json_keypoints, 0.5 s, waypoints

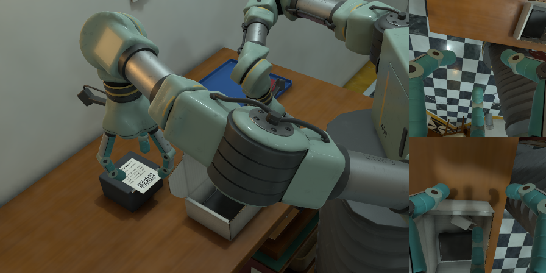R 290 -273 117, -22 -10 -97, -44 90 1, 81, tips 0 -49 146, 42 24 147, -42 24 146. L 550 63 381, 0 0 -100, 0 -100 0, 66, tips 0 42 146, 35 -20 147, -35 -20 147. Base. Camera 394 689 963, 5 -76 -65, -100 0 -9
{"right": {"points": [316.3, -260.2, 232.9, 311.8, -318.0, 116.3, 267.3, -227.5, 116.8], "thumb": [0.0, -49.0, 146.2], "index": [41.7, 24.4, 146.6], "middle": [-41.6, 24.0, 146.4]}, "left": {"points": [550.3, 62.5, 501.4, 550.0, 19.5, 381.3, 550.0, 105.6, 381.4], "thumb": [0.0, 42.1, 146.4], "index": [35.1, -20.3, 146.6], "middle": [-35.0, -20.3, 146.6]}, "base": [0.0, 0.0, 0.000]}

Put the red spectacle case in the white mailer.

{"right": {"points": [288.8, -392.3, 228.0, 293.1, -440.0, 106.8, 233.1, -358.7, 115.2], "thumb": [0.0, -49.2, 146.2], "index": [42.2, 24.3, 146.0], "middle": [-42.0, 24.2, 146.2]}, "left": {"points": [550.2, 62.2, 501.3, 550.0, 32.2, 381.3, 550.0, 92.4, 381.4], "thumb": [0.0, 28.1, 143.6], "index": [19.2, -10.6, 142.3], "middle": [-19.2, -10.6, 142.3]}, "base": [0.0, 0.1, 0.000]}
